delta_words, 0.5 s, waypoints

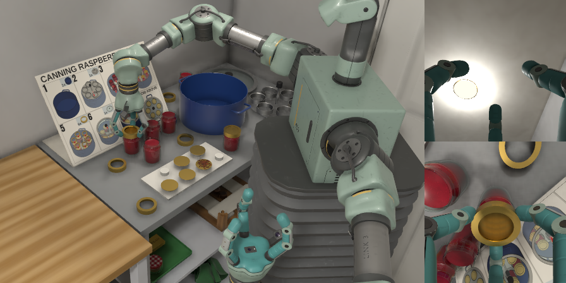R -217 840 1211, 0 100 0, -86 0 52, 52, tips 0 -34 146, 31 17 146, -28 17 146. L 103 532 539, 1 -100 0, -20 0 98, 72, tips 0 44 146, 38 -22 147, -38 -22 147. Base. Camera 926, 3 58 81, 100 -6 0

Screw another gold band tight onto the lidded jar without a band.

R down 4 near 1 cw 53 close 14t500518494i477487491m521487491 L left 1 open 1t500500500i500500499m500500500 B500500500
